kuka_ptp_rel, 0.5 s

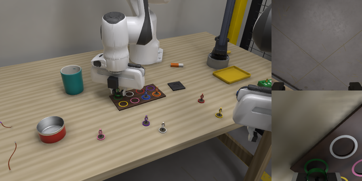R joints -11 17 9 158 -21 6 16, 430 -342 32, 0 1 -100, -3 100 1, 24. L joints 21 27 0 109 0 43 21, 648 133 148, 0 0 -100, 0 100 0, 80. Camera 1080 -36 508, -79 -28 -55, -34 94 0

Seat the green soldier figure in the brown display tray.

R: PTP_REL {A1 0.86, A2 1.16, A3 -1.23, A4 -0.43, A5 -0.74, A6 -0.79, A7 0.39}
R: GRIP(22.4)
